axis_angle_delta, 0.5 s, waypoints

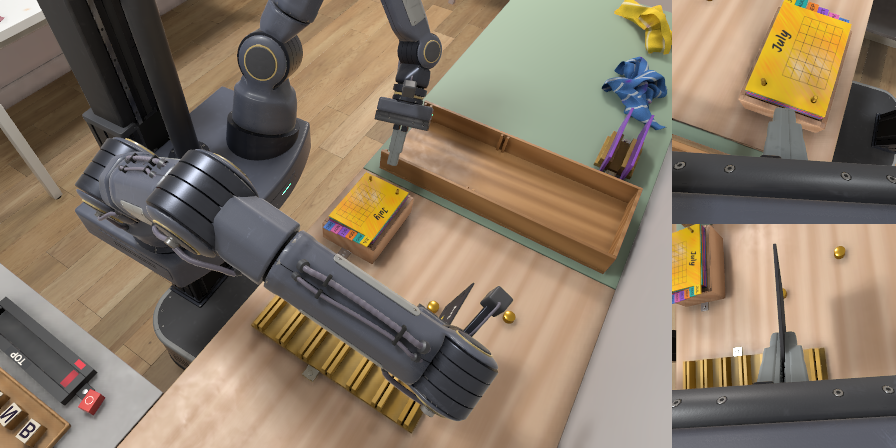R 603 -136 186, -16 57 -81, 97 -6 -24, 2. L 354 213 109, 14 -63 -77, -98 -22 0, 0. Base. Camera 626 -473 849, -31 51 -80, 85 52 0

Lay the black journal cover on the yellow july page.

right position: -10.5 11.7 -1.0; rotation: -0.04 1.00 -0.05 34.3; gripper: 0.0
left position: 0.0 0.0 0.0; rotation: -0.92 0.31 0.22 0.1; gripper: 0.0
base: 0.0 0.0 0.0
